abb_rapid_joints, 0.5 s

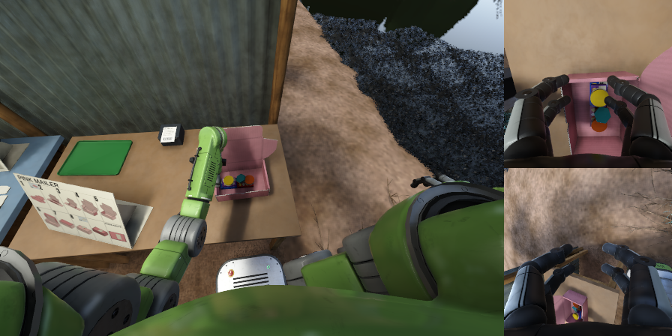R joints 82 -25 76 79 149 147 -123, 247 -577 325, 47 -17 -87, -88 0 -47, 43, tips 18 -30 146, 18 30 147, -18 30 147, -18 -29 147. L joints -17 -1 47 58 117 140 -45, 505 106 143, -2 17 -99, 100 -9 -4, 56, tips 19 36 147, 18 -36 147, -18 -36 146, -18 36 147. Torso joints 798. Base. Camera 100 -11 850, 52 -7 -85, -14 -99 0
T_ROB_R: MoveAbsJ [81.8,-25.2,76.2,79.1,149.1,146.7,-123.3], vmax, fine, tool0;
T_ROB_R: g_MoveTo 43.4;
T_ROB_R: Set_thumb [18.5,-29.7,146.5];
T_ROB_R: Set_index [18.4,29.7,146.7];
T_ROB_R: Set_middle [-18.4,29.5,146.5];
T_ROB_R: Set_ring [-18.4,-29.5,146.8];
T_ROB_L: MoveAbsJ [-17.1,-0.5,47.1,58.4,116.9,139.7,-44.7], vmax, fine, tool0;
T_ROB_L: g_MoveTo 55.7;
T_ROB_L: Set_thumb [18.7,35.8,147.0];
T_ROB_L: Set_index [18.4,-35.9,146.6];
T_ROB_L: Set_middle [-18.4,-35.9,146.4];
T_ROB_L: Set_ring [-18.4,35.8,147.0];
Set_torso [798.3];
Set_base [0.0,0.0,0.0];

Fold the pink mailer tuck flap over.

T_ROB_R: MoveAbsJ [81.8,-25.2,75.3,79.6,149.8,145.7,-122.7], vmax, fine, tool0;
T_ROB_R: g_MoveTo 43.5;
T_ROB_R: Set_thumb [18.9,-29.9,146.7];
T_ROB_R: Set_index [18.4,30.3,146.2];
T_ROB_R: Set_middle [-18.4,29.8,146.6];
T_ROB_R: Set_ring [-18.4,-30.3,146.0];
T_ROB_L: MoveAbsJ [-15.4,-15.6,59.6,58.5,91.7,145.7,-67.4], vmax, fine, tool0;
T_ROB_L: Set_middle [-18.4,-36.0,146.5];
T_ROB_L: Set_ring [-18.4,35.7,147.0];
Set_torso [802.7];
Set_base [0.1,0.2,0.0];
